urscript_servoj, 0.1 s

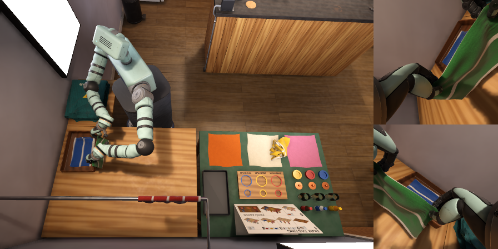R joints 71 -14 -64 72 70 -139 173, 407 192 177, 13 20 -97, 83 -56 -1, 1, tips 13 36 102, 17 49 105, 3 49 104. L joints 65 84 -79 111 70 -41 31, 497 329 175, 13 20 -97, -83 56 1, 1, tips 14 -36 102, 17 -50 105, 3 -49 104. Torso joints 315. Base. Camera 197 838 1495, -24 -28 -93, -83 56 4
servoj([1.2417, -0.2445, -1.1168, 1.2514, 1.2277, -2.4223, 3.0232]) # right
rq_move(253) # right
set_thumb([0.013, 0.036, 0.102]) # right
set_index([0.017, 0.049, 0.105]) # right
set_middle([0.003, 0.049, 0.104]) # right
servoj([1.1267, 1.4701, -1.3718, 1.9297, 1.2284, -0.7114, 0.5389]) # left
rq_move(252) # left
set_thumb([0.014, -0.036, 0.102]) # left
set_index([0.017, -0.050, 0.105]) # left
set_middle([0.003, -0.049, 0.104]) # left
set_torso([0.315])
set_base([0.000, 0.000, 0.0000])

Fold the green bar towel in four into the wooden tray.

servoj([1.2412, -0.2437, -1.1167, 1.2524, 1.2279, -2.4229, 3.0235]) # right
rq_move(255) # right
set_thumb([0.014, 0.045, 0.098]) # right
set_index([0.017, 0.041, 0.102]) # right
set_middle([0.004, 0.046, 0.103]) # right
servoj([1.1266, 1.4692, -1.3716, 1.9289, 1.2278, -0.7111, 0.5388]) # left
rq_move(255) # left
set_thumb([0.015, -0.046, 0.099]) # left
set_index([0.017, -0.041, 0.102]) # left
set_middle([0.003, -0.047, 0.103]) # left
set_base([0.000, 0.000, 0.0012])
